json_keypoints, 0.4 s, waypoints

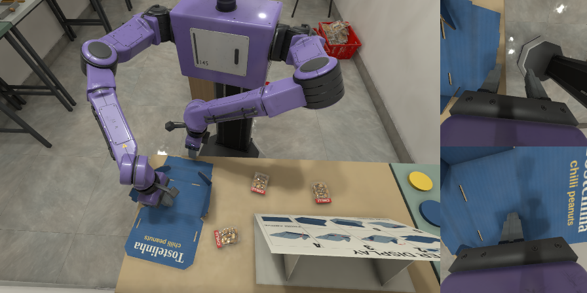R 589 -31 17, 0 21 -98, 100 9 2, 0. L 369 -24 21, 0 -18 -98, -99 -11 2, 51. Base. Camera 766 230 715, -52 -20 -83, -32 95 -3
{"right": {"points": [589.4, -56.2, 134.0, 579.0, -32.2, 16.5, 598.9, -30.4, 16.8]}, "left": {"points": [368.7, -3.1, 139.2, 333.1, -27.9, 21.8, 403.9, -20.4, 20.3]}, "base": [0.0, 0.0, 0.000]}

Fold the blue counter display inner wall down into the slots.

{"right": {"points": [588.6, -56.8, 121.9, 576.5, -32.8, 4.5, 596.4, -31.0, 4.6]}, "left": {"points": [377.1, -2.6, 131.1, 341.2, -27.5, 13.8, 412.0, -20.0, 12.1]}, "base": [0.1, 0.0, -0.001]}
